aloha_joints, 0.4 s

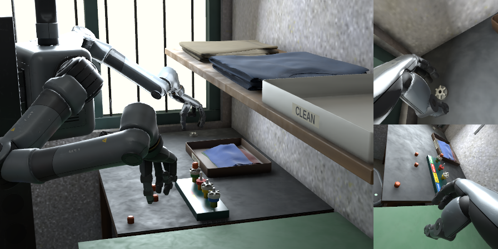R joints -54 21 67 121 -83 98 105, 137 -467 135, -1 -2 -100, 82 58 -2, 46, tips 16 16 124, 26 78 124, 6 78 124, -13 40 66. L joints 80 66 -105 89 60 -31 63, 697 287 52, -2 0 -100, -100 2 2, 56, tips 17 -10 124, 27 -83 124, 6 -83 125, -13 -40 67. Torso joints 563. Base. Camera -443 -1588 633, 49 83 -26, 86 -51 -1
[1.404, 1.148, -1.840, 1.547, 1.048, -0.546, 1.100, 0.58, 0.017, -0.010, 0.124, 0.027, -0.083, 0.124, 0.006, -0.083, 0.125, -0.013, -0.040, 0.067, -0.951, 0.360, 1.163, 2.109, -1.446, 1.704, 1.824, 0.48, 0.016, 0.016, 0.124, 0.026, 0.078, 0.124, 0.006, 0.078, 0.124, -0.013, 0.040, 0.066, 0.563, 0.000, 0.000, 0.000]

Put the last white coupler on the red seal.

[1.393, 1.125, -1.854, 1.500, 1.052, -0.516, 1.092, 0.58, 0.017, -0.011, 0.124, 0.027, -0.083, 0.125, 0.006, -0.083, 0.125, -0.013, -0.040, 0.067, -0.952, 0.362, 1.165, 2.110, -1.444, 1.705, 1.827, 0.47, 0.016, 0.015, 0.124, 0.027, 0.079, 0.124, 0.006, 0.078, 0.124, -0.013, 0.040, 0.066, 0.562, 0.000, 0.000, 0.000]
